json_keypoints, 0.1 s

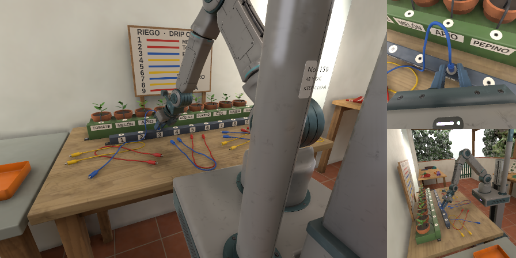R 610 183 56, 62 33 -71, 47 -88 0, 25. Base. Camera -228 299 367, 88 -30 -36, -32 -95 1
{"arm": {"points": [535.2, 143.2, 141.8, 599.1, 202.3, 56.3, 620.1, 163.0, 56.4]}, "base": [0.0, 0.0, 0.000]}

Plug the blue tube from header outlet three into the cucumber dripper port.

{"arm": {"points": [530.4, 140.8, 149.6, 594.4, 200.0, 64.2, 615.4, 160.6, 64.3]}, "base": [0.1, 0.0, 0.000]}
